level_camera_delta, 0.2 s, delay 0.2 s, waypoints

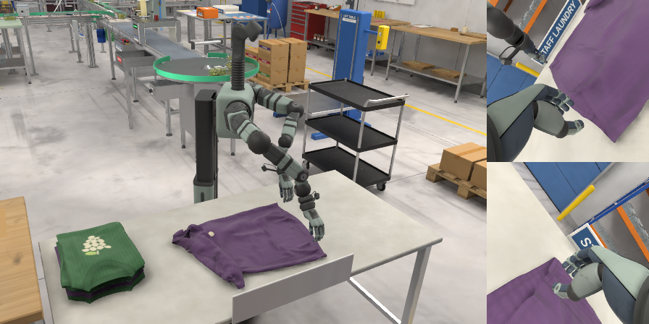R 324 1052 1511, -1 100 0, 51 0 -86, 30, tips 13 18 104, 18 61 105, 3 61 105, -10 61 102. L 218 1054 1820, 0 100 0, -31 0 95, 30, tips 13 -19 104, 18 -61 106, 3 -61 105, -10 -61 102. Base. Camera 1925, 1 43 90, 100 -2 0

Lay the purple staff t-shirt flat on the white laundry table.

R495501496500501500501t500500501i500500500m500500500r500500500 L502502501500500500500t500500500i500501499m500501500r500499500 B500500500
